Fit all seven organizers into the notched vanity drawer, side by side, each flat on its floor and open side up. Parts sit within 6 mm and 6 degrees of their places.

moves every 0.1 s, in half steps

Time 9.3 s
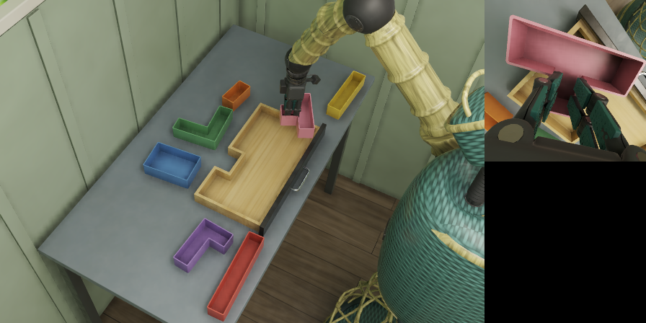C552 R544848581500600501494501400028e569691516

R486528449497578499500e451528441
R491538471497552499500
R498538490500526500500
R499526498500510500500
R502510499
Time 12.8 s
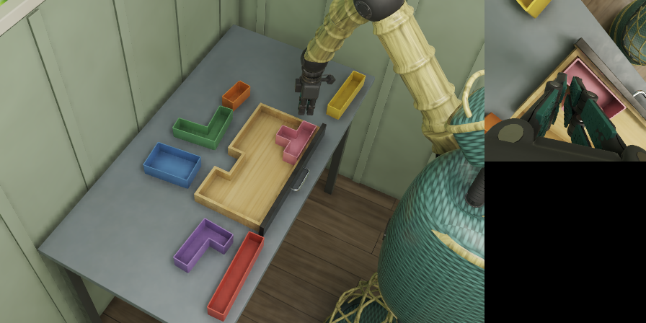C552 R560850589500600500505500400009e580689530

R599498591502426499500
R598500589502426499500e607496603
R596504588502428499500
R595508586502430499500
R583512576502438499500
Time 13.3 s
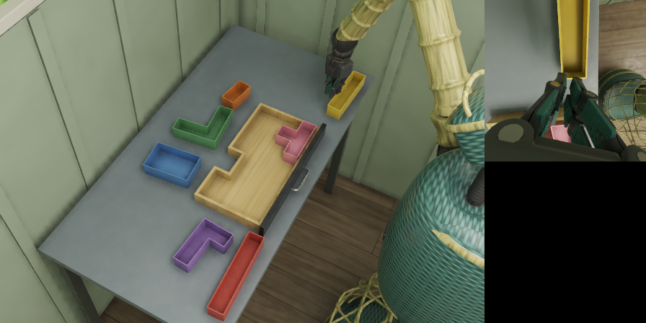C552 R586850613500600499567500426009e609688558

R563516555501452497500
R538516535501468497500
R516514517502482499500
R504508505
R500502500502498499500
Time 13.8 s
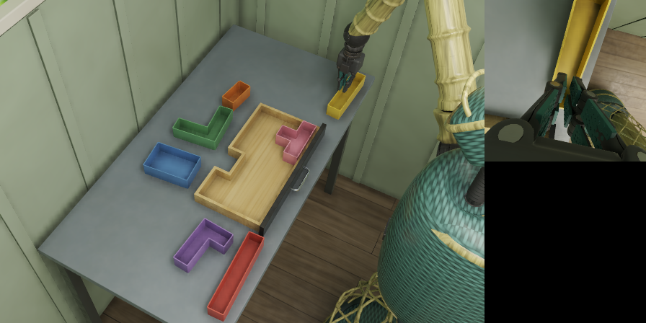C552 R596854622500600499584500446009e620692567

hold
hold
hold
R514508516
R524518533
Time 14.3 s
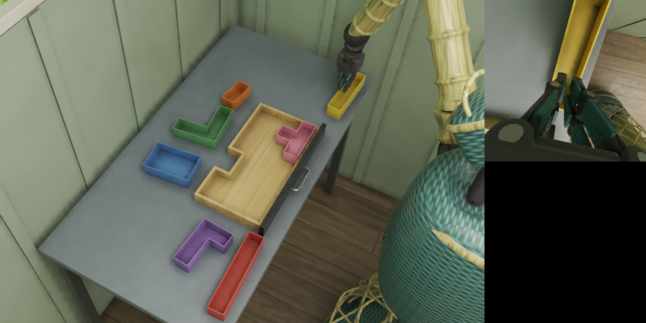C552 R597854623501600500584499446009e620693568

R529538539
R527552534
R515554519
R504546505
R500528500502500499500
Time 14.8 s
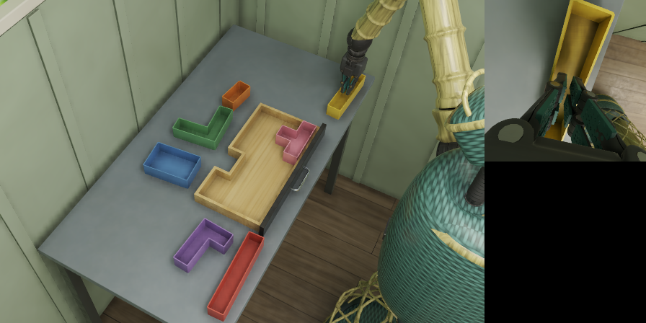C552 R602867630501600499584499447009e621702579

R499514498
R499504498
hold
hold
R499498498500500500524
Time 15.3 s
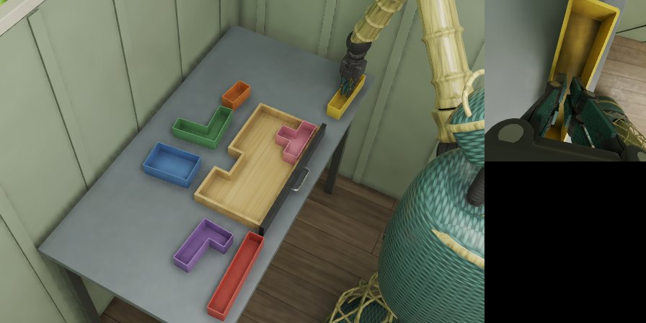C552 R602869630501600500584499446009e620704580

hold
hold
hold
hold
hold
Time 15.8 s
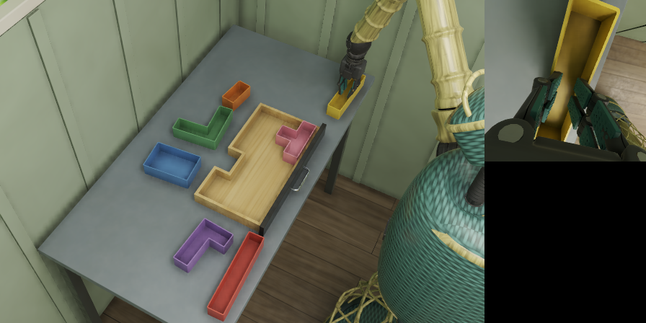C552 R602869630501600500584499446029e620704580

R499492498e508496498
R499478498
R502460499
R499444498
R499442498
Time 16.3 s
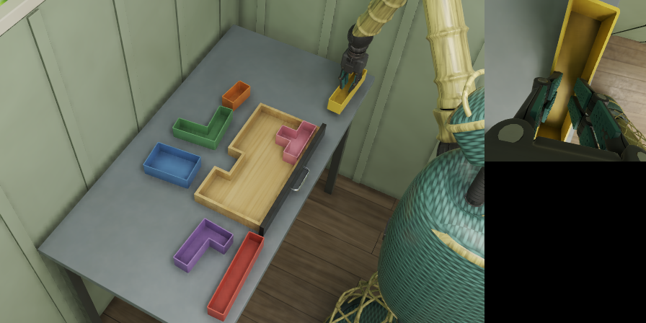C552 R602860630501600500584499446029e622699576

R502448499
R500464500
R499480498
R500490500
hold
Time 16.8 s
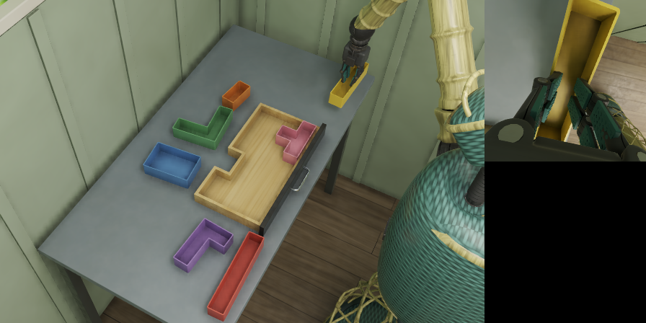C552 R602853630501600500584499446029e624694571

hold
hold
R491482489
R480468476
R457464449
R434470424500498500500
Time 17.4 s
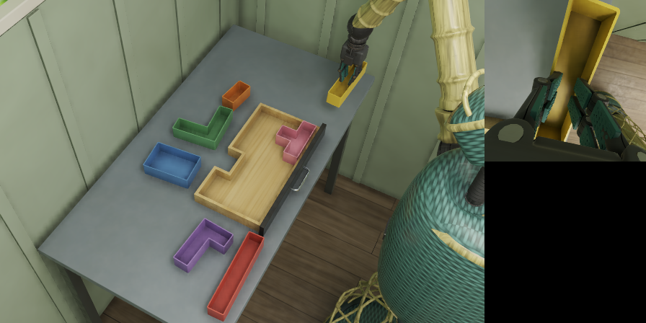C552 R597848625501600500584499446029e621689565

R417482410e450474444
R415492407500498500500e446480445
R415496405500496500500e442484445
R411496402
R411496402498498501500
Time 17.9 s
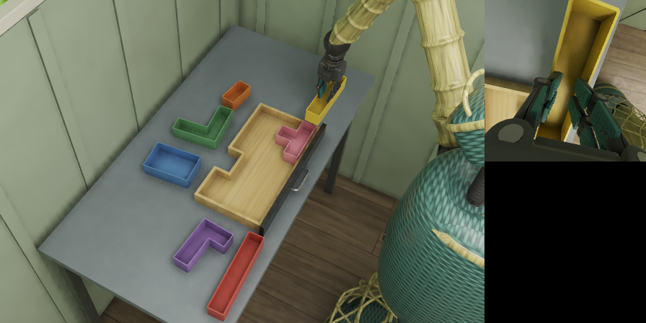C552 R574846600501600501586499449029e605684549

R414498403
R415498405498498501500
R413498406
R411498402499498503500
R411498402499496503500
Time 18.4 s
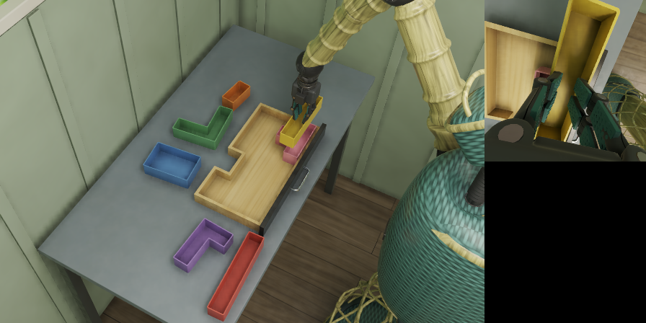C552 R551846574501600501586499450029e588683530

R412498404e456504439
R413500406498498501500e456506439
R415506407e455512439
R420514413498498501500
R439526435
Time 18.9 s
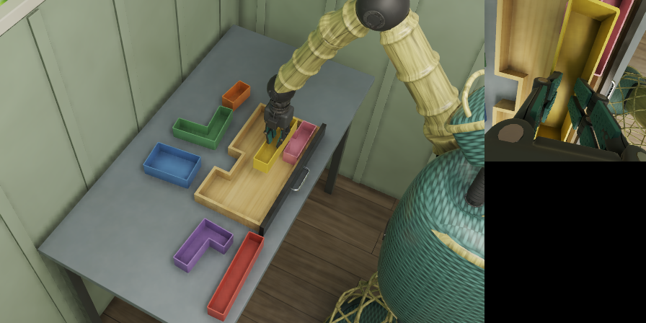C552 R528848549502600500588499452029e575686511

R463532462
R484524485
R494512496
hold
R500500500
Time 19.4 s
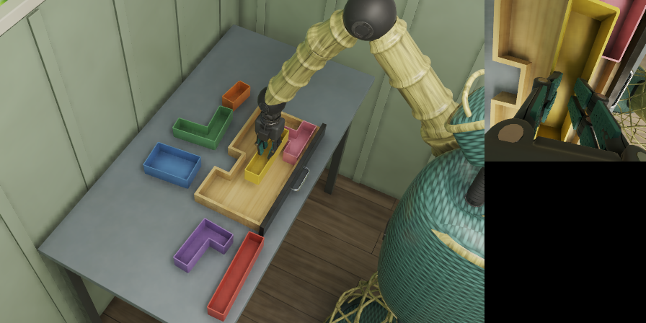C552 R523853544501600500588499452029e569690510

hold
hold
hold
hold
R502506499
R504512500
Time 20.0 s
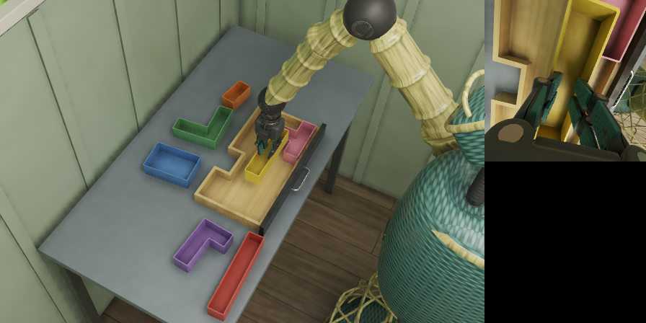C552 R523854544501600500588499452029e569690511

R504516500
R503514501
R502514499
R502516499
R503526501
